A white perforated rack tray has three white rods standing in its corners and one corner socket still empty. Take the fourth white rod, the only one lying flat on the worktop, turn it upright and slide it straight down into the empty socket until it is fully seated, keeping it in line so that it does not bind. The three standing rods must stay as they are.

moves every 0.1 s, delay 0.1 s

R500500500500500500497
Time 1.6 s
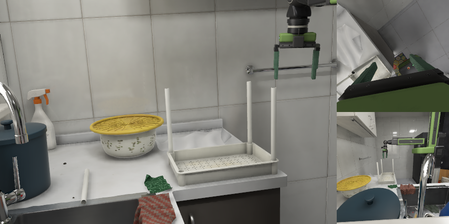C512 R610538531498600509597504476110e615471500

R495500498501500499500
R487499494502499496493
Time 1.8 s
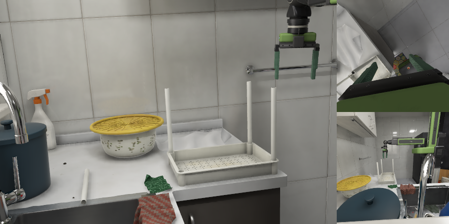C512 R610538530498600509597504476107e615471500

R475498489505497493500
R465496484507496489490
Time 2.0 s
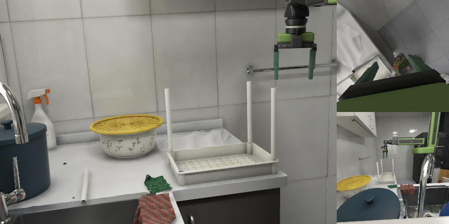C512 R607538529501599510597502476099e613471499

R451494481511495487500
R439490479514493487490
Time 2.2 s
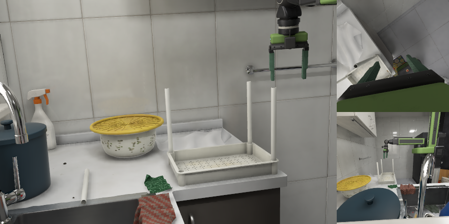C512 R601537526507599515598497479089e606471494

R429487480516492488500
R423485484517491490490
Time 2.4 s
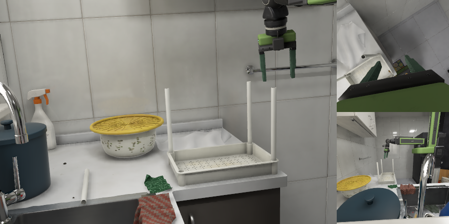C512 R590536522514596524598491482079e594471486

R420484489516491493500
R418485493515491495490
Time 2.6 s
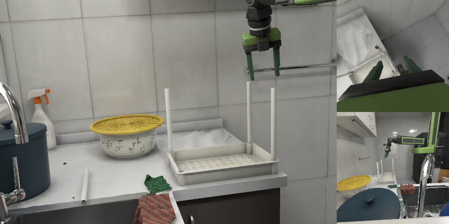C512 R577533519518592535598486486069e581471476

R416485496513492497500
R416486498512492499490
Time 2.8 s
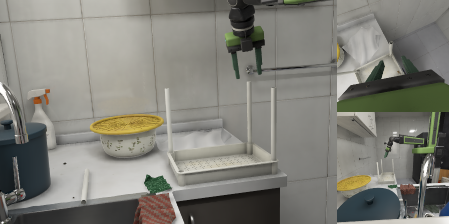C512 R563530517518588544598484490059e569471470

R415487498511493500500
R416488498510493502495
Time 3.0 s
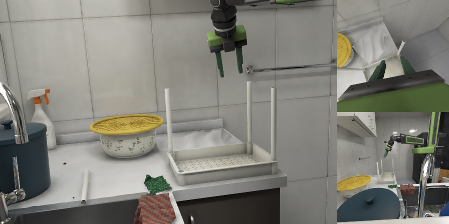C512 R549528517517585551598484493049e557471466

R415489497509493502500
R415489495509493503500
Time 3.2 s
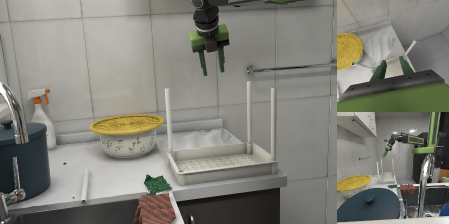C512 R534526516514582556599485496044e546471462

R415490493508493503500
R415490491507493503500
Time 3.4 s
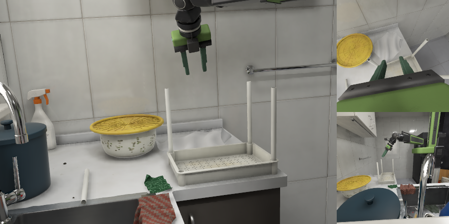C512 R520524514511579561599487499044e535471459

R416491489507493503500
R416492487506494504500
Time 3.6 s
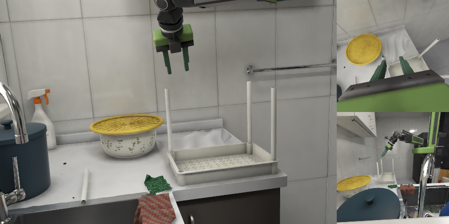C512 R505522512508576564599488502044e524471456

R417492484505494504500
R417492482505494504500
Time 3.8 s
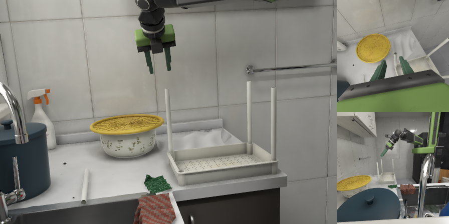C512 R491521509504574567599490505044e513471453

R418493479505494504500
R418493477504494504500
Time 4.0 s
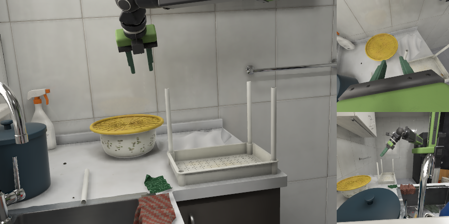C512 R477520505500572569599492508044e502471449

R419493474504494505500
R420494471504494505500
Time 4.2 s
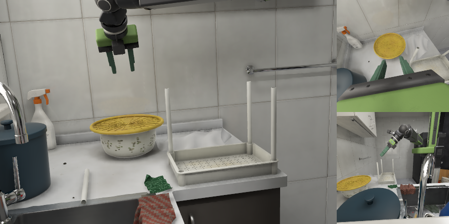C512 R463518501496571571599494511044e491471445

R427494470503495504500
R436495472503496504500
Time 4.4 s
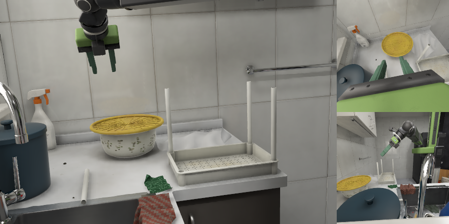C512 R449517495492569572599496514044e481471440

R449496477502496503500
R461497482501497503500
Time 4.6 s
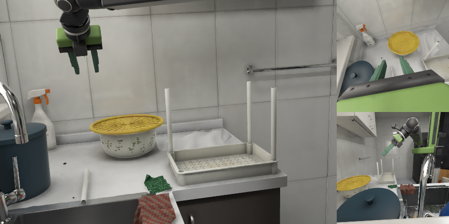C512 R439517490489568573599498516044e471471435

R475498488501498502500
R487499494
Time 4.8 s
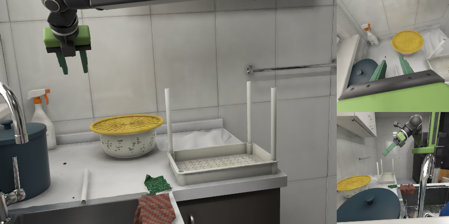C512 R433516487487567573598499518044e466471431

hold
hold
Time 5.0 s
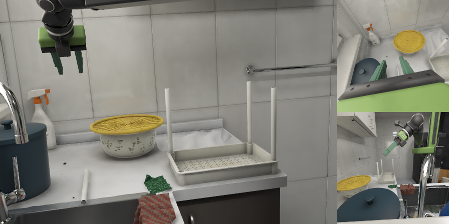C512 R431516486487567573598500518044e464471430

hold
hold
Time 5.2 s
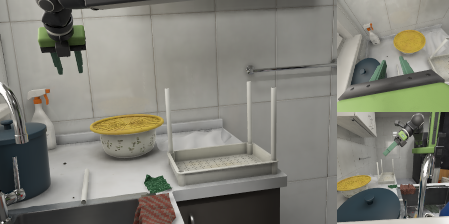C512 R430516486486567573598500518044e464471430

R500502500
R500506500e501506500
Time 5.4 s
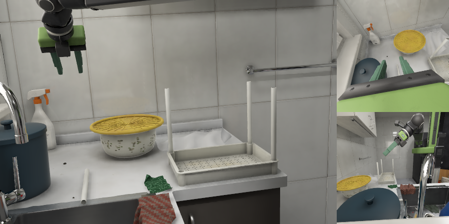C512 R430516486486567573598500518044e464471430

R500511500e501511500
R500516500e501516500
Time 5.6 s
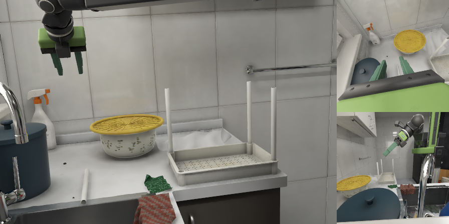C512 R431517486486567573598500518044e464472430

R500521500e501520500
R500525500e501524501
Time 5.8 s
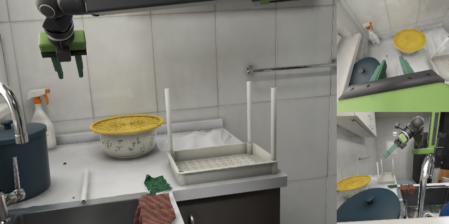C512 R430520486486567573598500518044e464474430

R500529500e500527502
R500533500e500528503
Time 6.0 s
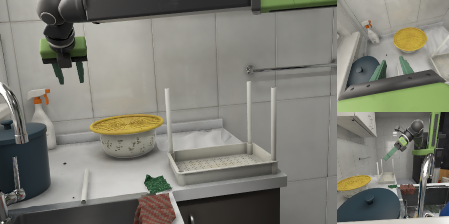C512 R430524486486567573598500518044e464478430

R500534500e500528503
R500533501e500528503
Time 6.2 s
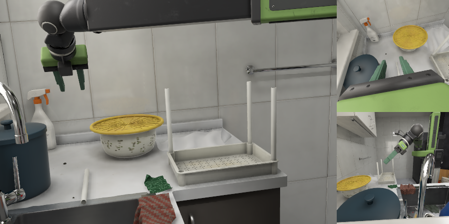C512 R430530486486568572598500518044e464483430

R500533500e500528502
R500531500e501528501
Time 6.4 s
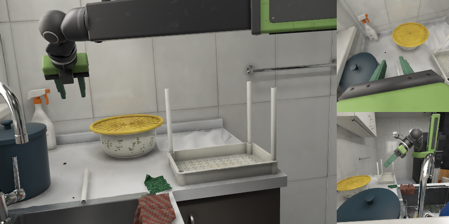C512 R430535486486568572598500518044e463488430

R500532500e501528501
R500532500e501528501
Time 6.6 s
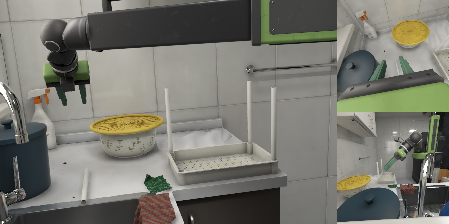C512 R430540486486568572598500518044e463493430

R500532500e501528501
R500532500e501528501
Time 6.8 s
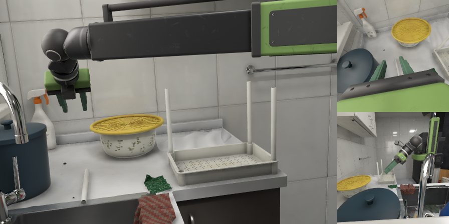C512 R430545486486568572598500518044e463498430

R500531500e501528501
R500532500e501528501
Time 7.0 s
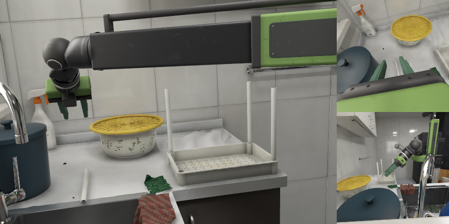C512 R430550486486568572598500518044e463503431

R500532500e501528501
R500532500e501528501
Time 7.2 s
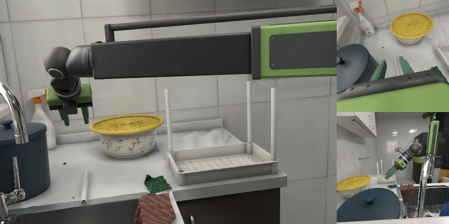C512 R430555486486568572598500518044e463508431

R500532500e501528501
R500532500e501528501
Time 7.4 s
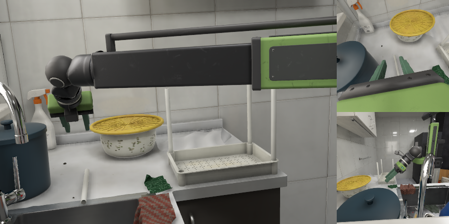C512 R430560486486568572598500518044e463513431

R500531500e501528500
R500531500e501528500
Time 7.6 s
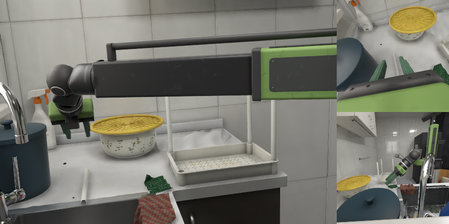C512 R430565486487568572598500518044e463518431

R500530500e501528500
R500531500e501528500
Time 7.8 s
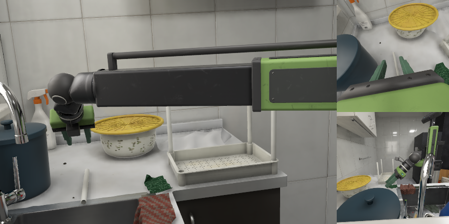C512 R430570486486568572598500518044e463523431

R500531500e501528501
R500531500e501528501
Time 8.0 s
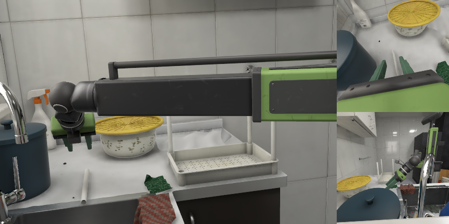C512 R430575486486568572598500518044e463528430

R500531500e501528501
R500532500e501528501
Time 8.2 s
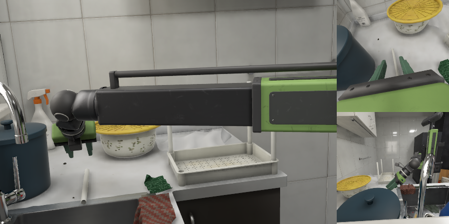C512 R430580486486568572598500518044e464533430

R500531500e501528501
R500530500e501528500
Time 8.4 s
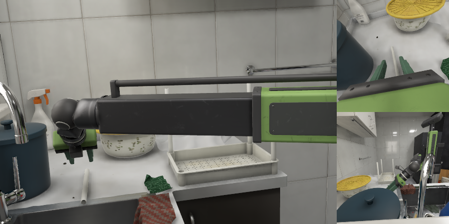C512 R430585486486568572598500518044e463538430

R500528500e501528499
R500524500e501528497
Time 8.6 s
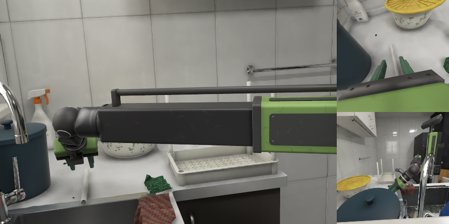C512 R430590486486568572598500518044e464543430

R500519500e501522498
R500514500e501515499
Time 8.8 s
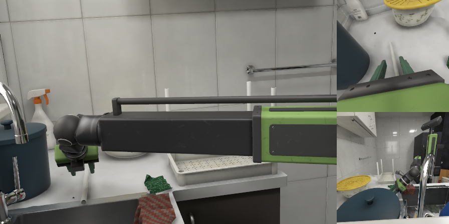C512 R430594486486567573598500518044e464548430

hold
hold
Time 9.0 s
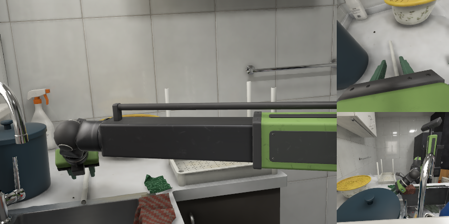C512 R430596486486567573598500518044e464551430

hold
hold
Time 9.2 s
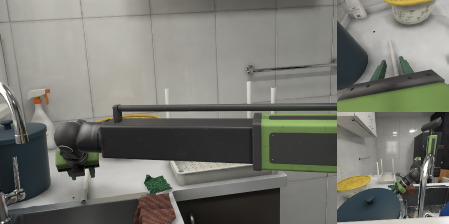C512 R430597486486567573598500518044e464552430

R500503500
R500509500e501509500
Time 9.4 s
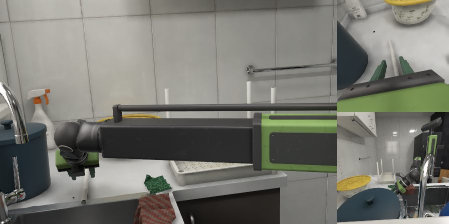C512 R430597486486567573598500518044e464552430

R500517500e501517500
R500522500e501522500
